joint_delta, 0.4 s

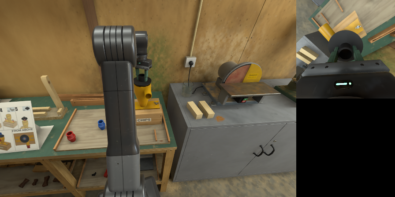R joints 13 36 56 0 88 29, 603 -193 346, 0 0 -100, 67 74 0, 43. Torso joints 494. Base. Camera -85 -26 729, 76 -23 -61, -29 -96 0

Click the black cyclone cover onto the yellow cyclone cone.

R500503511500486500490 B500500500
